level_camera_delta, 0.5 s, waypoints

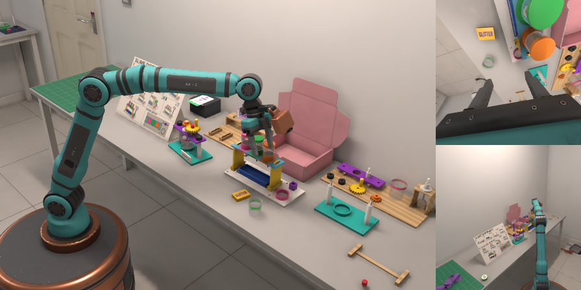R 160 821 1348, 23 94 -25, 76 -1 66, 68. Base. Camera 1838, 0 51 86, 100 0 0

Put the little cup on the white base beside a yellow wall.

R476574410533562517500 B500500500
